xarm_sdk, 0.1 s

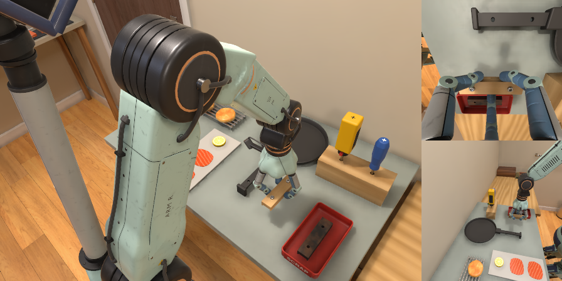R 349 62 83, 0 -4 -100, 94 -33 1, 37, tips 0 -25 145, 21 12 145, -26 14 146. Base. Camera -15 -277 768, 34 62 -70, 81 -58 -12
arm.set_servo_cartesian([348.6, 61.6, 82.7, 179.4, 2.3, 70.5])
arm.set_gripper_position(220)
arm.move_thumb(0.0, -25.4, 145.5)
arm.move_index(21.2, 12.3, 145.4)
arm.move_middle(-25.6, 14.1, 146.4)
base.move(0.0, 0.0, 0.0)

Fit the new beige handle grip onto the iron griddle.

arm.set_servo_cartesian([353.1, 107.3, 86.8, 178.2, 6.8, 70.4])
arm.set_gripper_position(128)
arm.move_thumb(0.0, -22.1, 144.4)
arm.move_index(17.4, 10.2, 143.4)
arm.move_middle(-16.7, 8.3, 143.2)
base.move(0.1, 0.0, 0.0)
